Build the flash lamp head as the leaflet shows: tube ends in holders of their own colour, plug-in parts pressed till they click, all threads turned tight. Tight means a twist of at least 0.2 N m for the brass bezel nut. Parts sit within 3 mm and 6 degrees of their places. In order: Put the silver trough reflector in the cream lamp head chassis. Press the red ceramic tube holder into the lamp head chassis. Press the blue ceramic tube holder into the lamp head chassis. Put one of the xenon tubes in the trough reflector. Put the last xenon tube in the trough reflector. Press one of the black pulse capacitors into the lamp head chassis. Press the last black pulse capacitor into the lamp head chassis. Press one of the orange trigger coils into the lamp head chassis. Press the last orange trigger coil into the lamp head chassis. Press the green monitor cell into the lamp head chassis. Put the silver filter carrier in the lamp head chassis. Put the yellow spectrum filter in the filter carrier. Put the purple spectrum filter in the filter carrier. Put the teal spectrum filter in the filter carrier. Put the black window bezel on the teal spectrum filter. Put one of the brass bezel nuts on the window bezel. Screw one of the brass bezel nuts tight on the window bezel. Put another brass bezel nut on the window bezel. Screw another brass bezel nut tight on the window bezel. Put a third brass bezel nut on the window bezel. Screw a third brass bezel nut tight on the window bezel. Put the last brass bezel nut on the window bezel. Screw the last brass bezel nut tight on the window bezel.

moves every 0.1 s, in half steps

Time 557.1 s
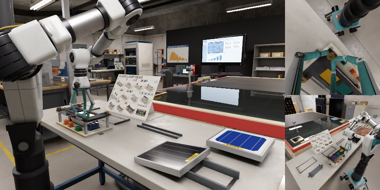C511 R425573481500600499410500544019t500481699i497513694m489510699e484461429

Rt500502499i514486503m500504500
Rt500503499i513488502m498504500
Rt500502499i505492499m497503500
Rt500501499i502495499m496502500
Rt500493500i511504500m491502501
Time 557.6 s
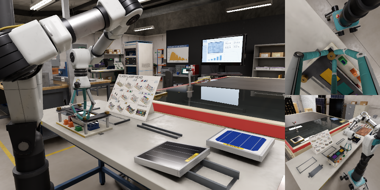C511 R425573481500600499410500544024t500480698i514503698m487515699e484460428

Rt500491501i512508501m491500501
Rt500491501i511510502m492499501
Rt500498500i503507501
R500498500t500501500i499503501m498499500
R504498498i498501500
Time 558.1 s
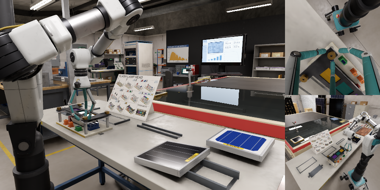C511 R426573482500600500410500544043t500472699i525513699m477514700e484460428

R506500497
Rt500501500
hold
hold
hold
R500482498
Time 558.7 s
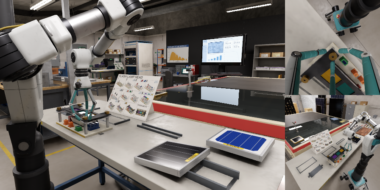C511 R427573481500600500410500544042t500473699i524513699m477514700e485460427

R507466495t500497500i502502500m497501500
R526454484496502496500t500491500i507505500m492504500
R549456471495506493500t500486500i512507500m488507500
R581468454491510489500t500484500i515508500m485509500
R605480438487512487500t500483500i515509500m484509500
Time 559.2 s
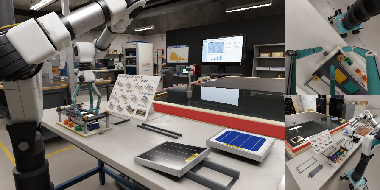C511 R436566476504600497412505547074t500456699i538522700m463522700e487456420

R620492427485514484500t500483500i515509500m484509500
R626500424485514484500t500483500i515509500m485509500
R626508424486514483500t500488500i511506500m489506500
R626512424486514483500
R626516424486514483500
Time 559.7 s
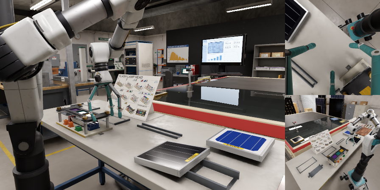C511 R462567460513598487418518554115t500436699i555532700m445532700e492454404

R626518424488514483500
R628520424488514481500
R628522424488514481500e509500445
R626526426488514481500
R624528426488514481500
